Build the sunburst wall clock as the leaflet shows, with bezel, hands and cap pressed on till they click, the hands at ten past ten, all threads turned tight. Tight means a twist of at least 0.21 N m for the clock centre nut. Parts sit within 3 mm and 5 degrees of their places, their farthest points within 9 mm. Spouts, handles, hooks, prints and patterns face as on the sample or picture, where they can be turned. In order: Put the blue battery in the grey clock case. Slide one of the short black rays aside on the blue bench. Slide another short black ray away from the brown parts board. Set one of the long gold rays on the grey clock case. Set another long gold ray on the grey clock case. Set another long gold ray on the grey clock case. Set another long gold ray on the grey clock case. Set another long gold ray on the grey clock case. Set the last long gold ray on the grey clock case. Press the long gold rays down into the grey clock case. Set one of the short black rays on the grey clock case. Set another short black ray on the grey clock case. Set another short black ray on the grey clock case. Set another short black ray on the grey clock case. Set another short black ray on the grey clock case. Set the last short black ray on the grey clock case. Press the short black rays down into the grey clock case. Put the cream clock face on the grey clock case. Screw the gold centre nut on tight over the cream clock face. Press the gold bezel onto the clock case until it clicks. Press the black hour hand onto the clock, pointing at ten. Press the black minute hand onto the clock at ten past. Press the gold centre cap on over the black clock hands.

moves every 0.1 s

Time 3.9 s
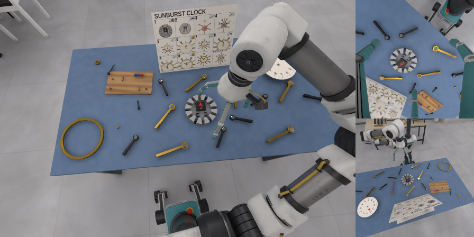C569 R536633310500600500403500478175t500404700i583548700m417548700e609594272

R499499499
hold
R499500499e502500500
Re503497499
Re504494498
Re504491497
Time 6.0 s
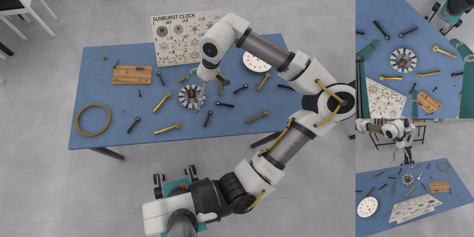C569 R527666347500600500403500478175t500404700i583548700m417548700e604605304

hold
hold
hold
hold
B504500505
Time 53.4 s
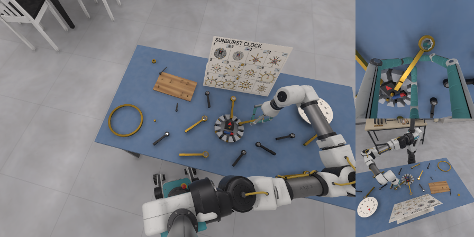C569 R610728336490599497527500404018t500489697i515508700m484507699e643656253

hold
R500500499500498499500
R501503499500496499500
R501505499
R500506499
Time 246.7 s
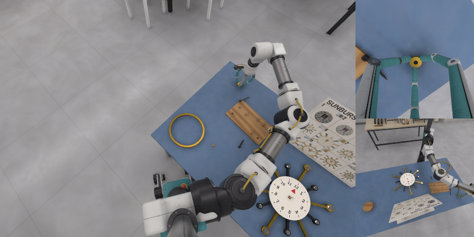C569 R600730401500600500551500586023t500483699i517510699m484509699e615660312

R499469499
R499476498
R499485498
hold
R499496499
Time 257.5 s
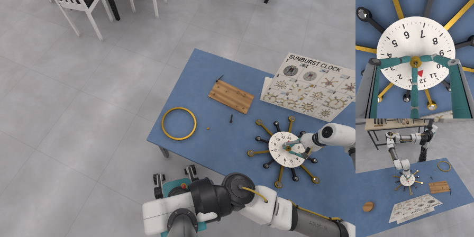C569 R651726295500600500477500597023t500484699i516511699m484509699e635638208

R498498499501531500500e501501503
R498498499501516500500
hold
hold
hold
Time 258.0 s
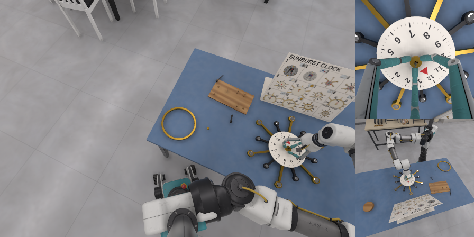C569 R651727295500600500505500600023t500484699i516510699m485510699e634638208

R498499501500498500500t500508497i486493495m514494495
R498500502500494500500t500503499i495498499m505498499
R498500502500484500500t500499500i501500500m499500500
R498500502500473500500t500499500i502501500m499501500
R498500501500456500500t500499500m499502500e503508505
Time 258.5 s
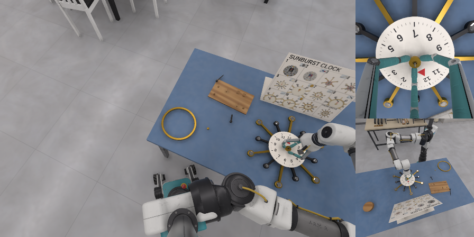C569 R650727296500600500490500600027t500481699i517511699m482509699e635638208

R499500500500442500500t500499500i503502500m499502500
R499499500500432500500t500497500i503502500m498503500e502510501
R499498499500429500500i501501500m499501500
R499498500500428500500e502510502
R499498500500428500500
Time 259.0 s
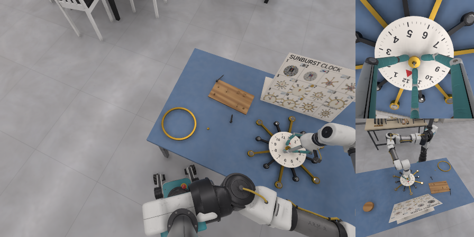C569 R650727296500600500410500544033t500478699i520513699m480512699e635641208

R499499500500427500500t500498500i500499500m499500500e503511503
R499499499500427500500i501500500
R499499499500427500500e502509501
R500499498500428500500
R499499499500428500500e501507500
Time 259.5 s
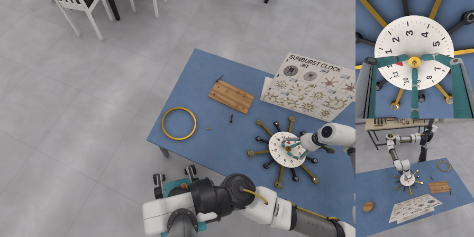C569 R650727296500600500411500454035t500476699i521512699m479512699e636644208

R499499500500428500500
R499499500501428500500e501508500
R499498499501427500500
R499498499501427500500e501509500
R499498499500427500500
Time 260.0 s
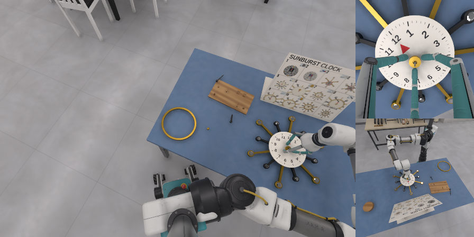C569 R650727296500600500495500400035t500476699i521512699m479512699e636645207

R499499500500428500500e502508502
R499499500500428500500
R499499499500428500500e501506501
R499499499500427500500
R499499499500427500500e501507501
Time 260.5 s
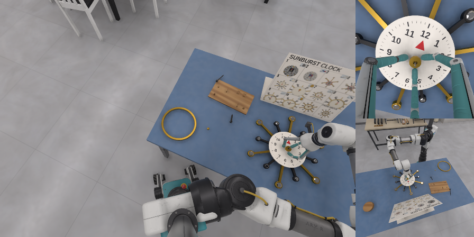C569 R650727296500600500589500453035t500476699i521512699m479512699e636647207

R499498500500428500500
R499498500501428500500e501507501
R499498500500428500500
R499499499500427500500e501506501
R499499499500429500500
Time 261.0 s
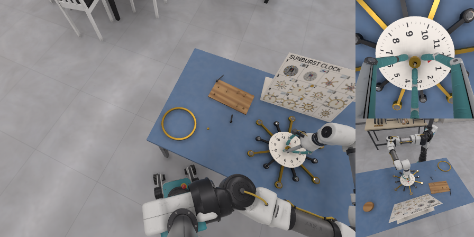C569 R650727296500600500585500553035t500476699i521512699m479512699e636649207

R499499499500439500500e501506502
R499499499500452500500
R499499500500471500500
hold
R499498500500495500500
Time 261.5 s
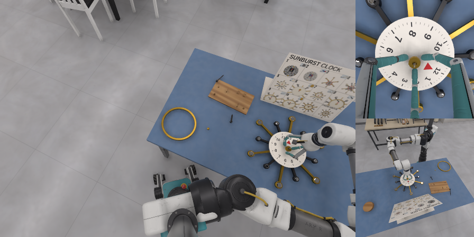C569 R650727296500600500547500588035t500476699i521512699m479512699e636650207

hold
R499498499
hold
R500499499500502500500t500505500i497498500m504498500
R500499498500504500500
R500499498500506500500t500505500m504498500
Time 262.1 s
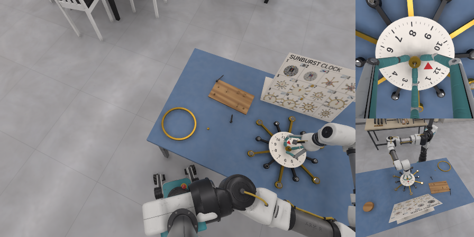C569 R651727295500600500548500588028t500480699i518511699m482511699e636649207

R500499498500507500500t500505500i497498501m504497500
R499498499500507500500t500505500m499499500
R499498499500506500500t500501500i500499500m501499500
R499499500500511500500t500505498i493496497m507495497
R499499500500520500500t500509496i487493495m514492495e501503501
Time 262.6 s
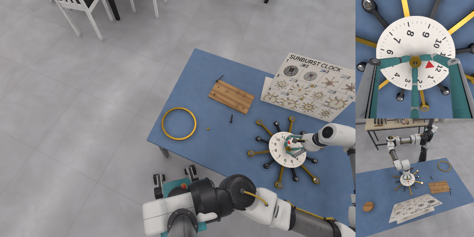C569 R651727295500600500556500583026t500482700i518510700m483510700e636649207

R499499500500535500500t500508497i489494496m512494496
R499498500500550500500t500509497i487494496m512494496e501502501
R499498500500562499500
R499498500500569499500i487495496e501500502
R499498500500571499500i486495495m512493496
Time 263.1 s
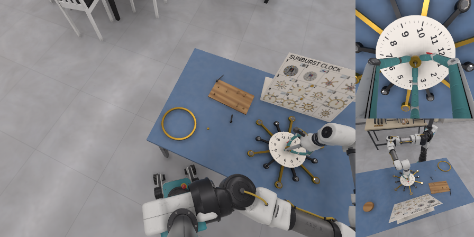C569 R651727295500600500598500518024t500483699i518509699m485510699e636648207

R500498500500572500500t500511497i484494495m513492496e501500502
R500498500500572500500t500512496i482493494m515491495
R500498499500572500500t500513496m516491494e501499502
R500498499500572499500
R500498499500572499500m517492494e500498500
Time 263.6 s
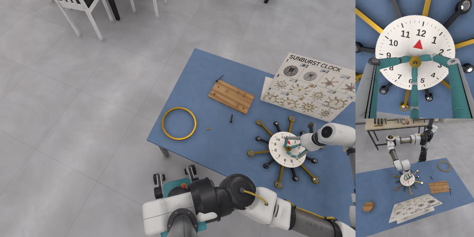C569 R650727296500600500567500426023t500483699i517509699m485509699e636648207

R500498499500572499500
R500499498500572500500e500499501
R501498498500572500500
R500498498500572500500e501500502
R500498498500572499500
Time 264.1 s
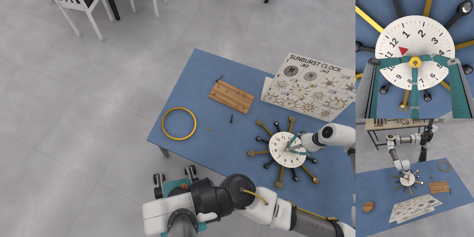C569 R651727296500600500471500404023t500483699i517509699m485509699e636645207

R500499498499572499500e501498502
R500498497499572500500
R500499497500572500500e500497501
R499498497500573500500
R499498497500573500500e501498503
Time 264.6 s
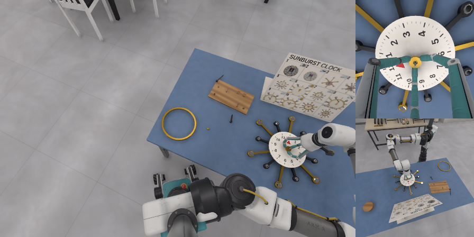C569 R651727296500600501403500476023t500483699i517510699m484509699e635644207

R499498497499572500500
R498499498499572500500e501497503
R498498498500572500500
R498499498500572500500m518493494e500495503
R498498498500572500500
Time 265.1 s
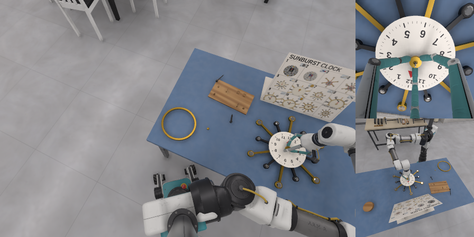C569 R651727295500600500430500571023t500484699i517509699m485510699e635641207

R498498498500572500500e501495504
R498499499500566500500
R498499499500555500500
R498499499500538501500t500512496i481493493m516491494e501498504
R498498500500521501500
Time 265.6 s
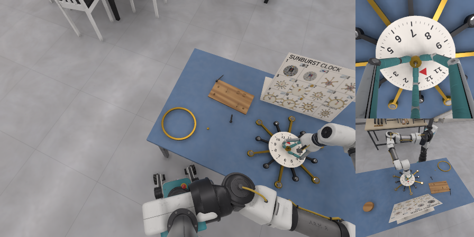C569 R651727295500600500502500600023t500484699i517509699m485511699e635638208

hold
hold
hold
hold
R497498500500497500500t500506498i490496497m508495497
R497497501500494500500t500499500i500500501m500500501
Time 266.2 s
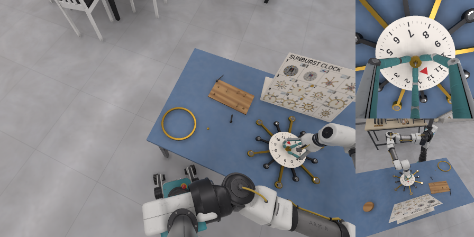C569 R651727295500600500507500600023t500484699i517509699m485510699e634638208

R497497501500484500500i501501500m499501500
R497497500500472500500t500499500i502501500m499501500e503507504
R498498500500455500500t500499500i502501499m500502499
R498499500500442500500t500498500i503501500m499501500e503511502
R499499500500433500500t500497500i502501500m498502500
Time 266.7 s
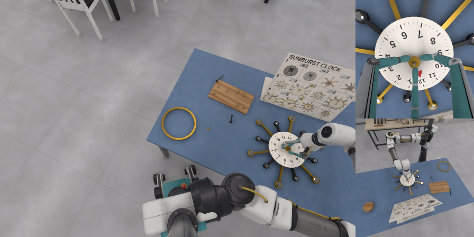C569 R650727296500600500463500593030t500480699i520511699m482512699e635640208

R499499500500429500500m498501500e502510502
R499498499500428500500
R499499499500428500500t500499500e502509501
R499499499500428500500m499500500
R499499499500427500500t500498500e502510501
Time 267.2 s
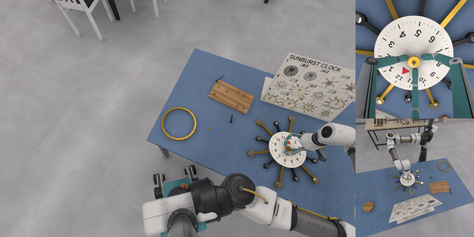C569 R650727296500600500404500527034t500477699i521511699m480513699e635642208

R500499499500427500500t500499500
R500499499500427500500i500501500m499499500e502509502
R499498500500428500500
R499498500501428500500e501508501
R499499499500428500500
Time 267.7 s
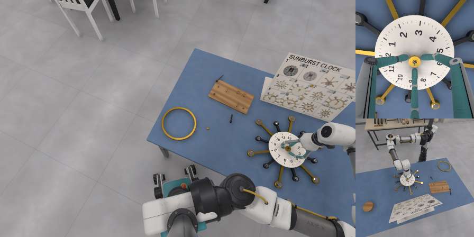C569 R650727296500600500428500430035t500476699i521512699m479512699e636645208

R499499499500427500500e501508501
R499499499500427500500
R499498500500427500500e502508501
R499499499500428500500
R499499500500428500500e501506500
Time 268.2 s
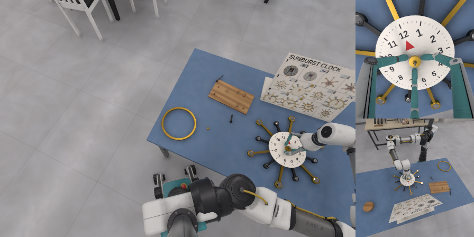C569 R650727296500600500534500406035t500476699i521512699m479512699e636647207

R499499499500428500500
R499498500500428501500e501507501
R499498499500427501500
R499498499500427500500e501506501
R499499499500427500500
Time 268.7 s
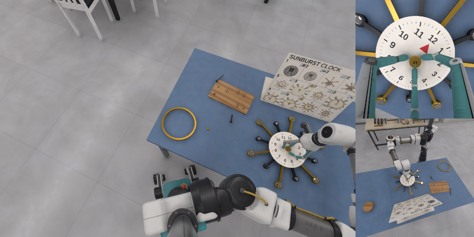C569 R650727296500600500596500471035t500476699i521512699m479512699e636648207

R499499500500428500500e501506501
R499499500500428500500
R499499500500430500500e501507501
R499498499500439500500
R499498499500452500500
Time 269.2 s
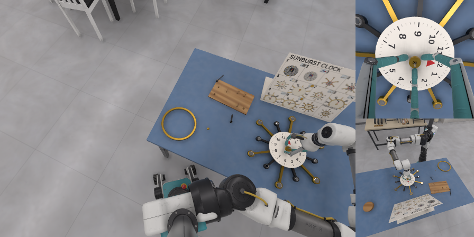C569 R650727295500600500569500573035t500476699i521512699m479512699e636649207

R499499499500470500500
hold
hold
hold
hold
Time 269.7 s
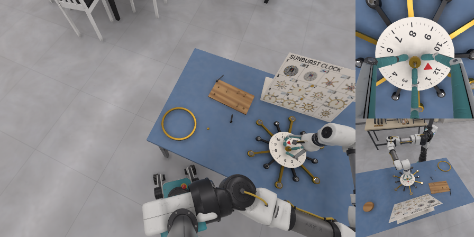C569 R650727295500600500547500588035t500476699i521512699m479512699e636649207

R500498500500519500500t500502500i498499500m502499500e502503503
R500498499500537500500t500504500i496498500m504498500
R500498499500544500500t500504500m504498500e501502502
R500499499500537500500t500504500i497498500m504498500
R499498500500524500500t500504500i496498500m504497500
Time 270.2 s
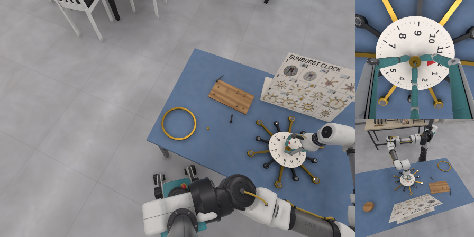C569 R650727296500600500575500566028t500480699i518511699m482510700e636649207

R499498500500516500500t500504500i501500500m505497500
R499498500500518500500t500504499i495497498m506497498
R499499500500527500500t500509496i487493495m512493495e501501501
R499499500500543500500t500512496i484492495m514491494
R499499500500557500500t500509497i487494496m510493496e501501502
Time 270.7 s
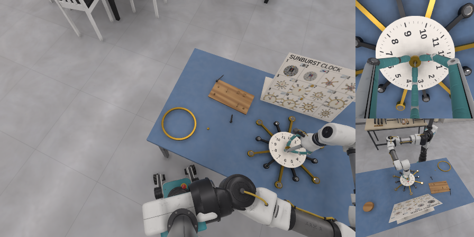C569 R651727295500600500595500531024t500482699i517509699m485509699e636649207

R499498500500567499500t500510497i487494496m511493495
R499498500500571499500m512493495e501500502
R499498500500571499500i487493496
R499498499500571500500t500512497i485492495m515492495e501500502
R500498499500572500500t500512496i484491494m516492494
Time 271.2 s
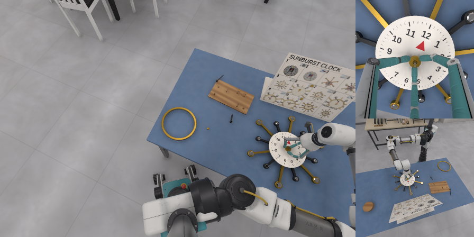C569 R650727296500600500579500438023t500482699i516509699m485508699e636647207

R500498499500572500500t500513496m516491494e501499502
R500498499500572499500
R500498499500572499500e501499502
R499498499500572499500
R500498499500572500500e500497501
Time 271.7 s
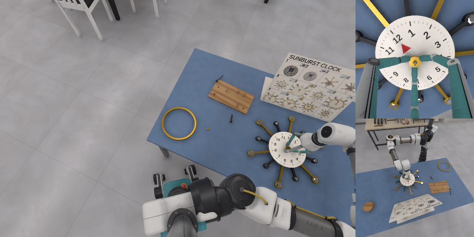C569 R651727296500600500488500401023t500482699i516509699m485508699e636646207

R499498498500572500500e500497502
R499498498500572500500
R499498498500572500500e501498503
R499498498500572500500
R499498498500572500500e501497503
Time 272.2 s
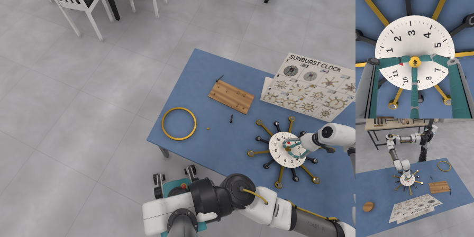C569 R651727296500600500413500450023t500482699i516509699m484508699e635644207

R499498498500571500500
R499498499500571500500i484490494m517492494e501496504
R498498499500571500500
R498498499500572500500e501496504
R498498499500572500500
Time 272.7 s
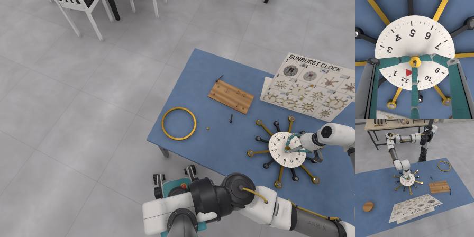C569 R651727296500600500418500557023t500482699i516509699m485509699e635641208

R498498499500572500500e501497504
R498498499500570500500
R498498499500560500500e501498504
R498498499500547500500
R498498499500529500500
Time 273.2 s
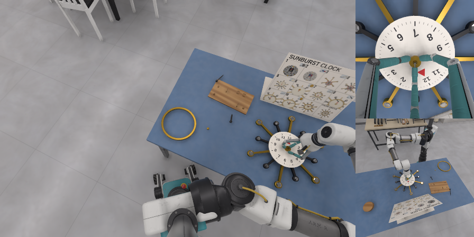C569 R650727296500600500495500600023t500482699i516509699m485509699e635639208

R498498500500515500500
hold
hold
hold
R498498500500497500500t500509497i488493496m512493496
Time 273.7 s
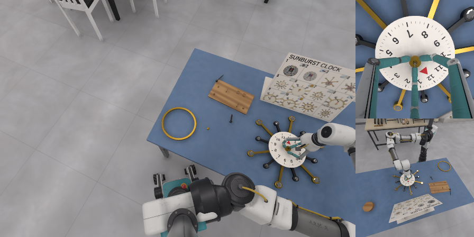C569 R650727296500600500509500600023t500482699i516509699m485509699e635638208

R498498500500493500500t500503499i496498499m504498499
R498498500500484500500t500499500i501500500m500501500
R498498499500473500500t500499500i501500500m499501500e502507501
R498498499500458500500t500498500i502500500m499502500
R499498500500444500500t500498500i502501500m499502500e502511501
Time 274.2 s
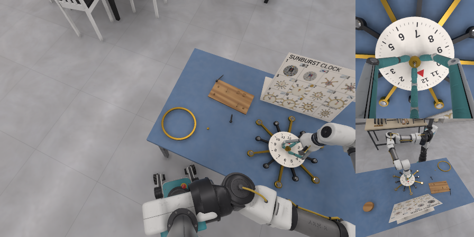C569 R650727296500600500475500597029t500480699i518510699m481510700e635639208

R499499500500435500500t500497500i503502500
R499499500500431500500i502501500e502510501
R499499499500431500500t500498500m498501500
R499498499500430500500i501501500e502509501
R499499499500430500500
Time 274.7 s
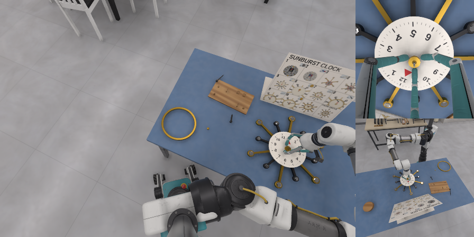C569 R650727296500600500406500533034t500477699i520512699m480512700e635642208

R499499500500430500500t500499500e502510502
R499499499500430500500
R499499499500431500500e502509502
R499498499500430500500
R499498500500430500500e502508502
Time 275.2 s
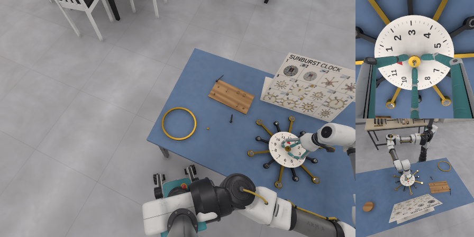C569 R650727296500600500421500438035t500476699i521512699m479512700e635644207

R499499499500430500500
R499499499500431500500e501507501
R499499499500431500500
R499498499500430500500e501506501
R499498500500430500500
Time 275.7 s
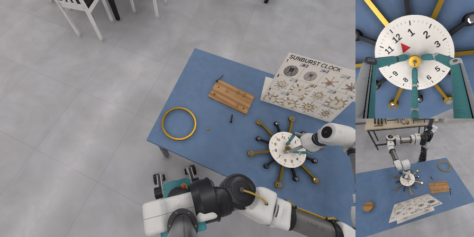C569 R650727295500600500499500400035t500476699i521512699m479512700e636646207

R499499500500430500500e502508502
R499499500500430500500
R499499500500432500500e501507501
R499498499500441500500
R499498499500454500500
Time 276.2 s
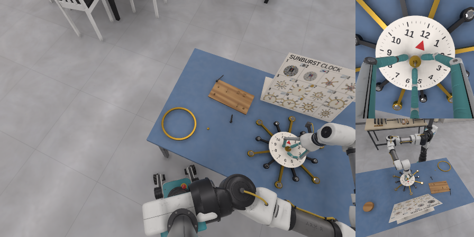C569 R650727296500600500586500449035t500476699i521512699m479512700e636648207

R499498499500472501500
hold
hold
R499499500500499500500
hold
hold
